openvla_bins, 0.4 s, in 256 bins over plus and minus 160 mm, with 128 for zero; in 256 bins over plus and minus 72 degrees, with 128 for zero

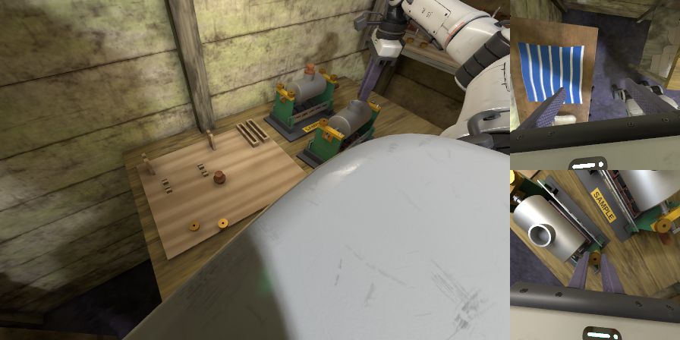R 348 -243 678, 0 64 77, 20 -75 63, 25. L -561 216 122, 0 64 77, 69 -55 46, 128. Base. Head -46 50. Camera 527, 0 -64 -77

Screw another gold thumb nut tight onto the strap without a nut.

129 128 128 128 182 192 43 128 128 128 128 128 128 255 128 128 128 128 128
